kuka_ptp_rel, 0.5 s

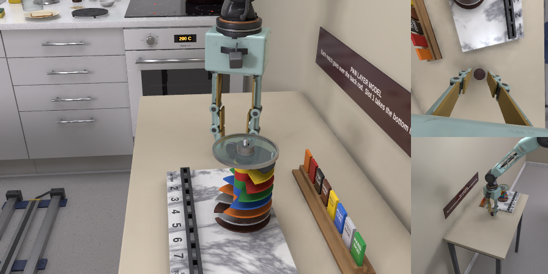R joints -3 46 92 0 42 -69, 875 48 930, 0 0 -100, -96 30 0, 51. Torso joints 145. Base. Camera 779 -788 1377, 3 88 -47, 100 -4 0

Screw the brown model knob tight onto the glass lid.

PTP_REL {A1 0.00, A2 0.77, A3 0.03, A4 0.00, A5 -0.75, A6 0.00}
